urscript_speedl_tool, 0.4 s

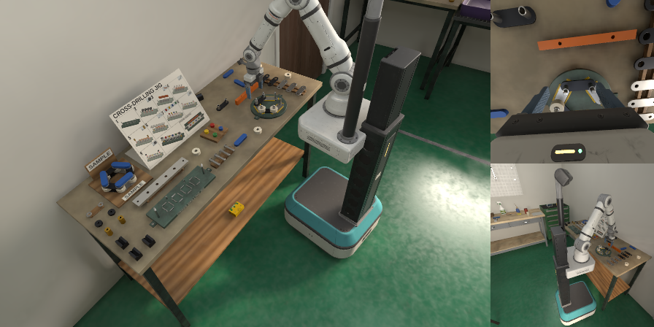R -36 1052 1436, 0 100 0, 61 0 79, 92. Base. Camera 1136, -6 75 66, 100 8 0

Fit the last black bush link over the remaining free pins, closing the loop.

speedl(in_tool([0.177, -0.136, 0.001, 0.00, 0.00, -0.02]), a=5)
rq_move(42)
set_base([0.000, 0.000, 0.000])
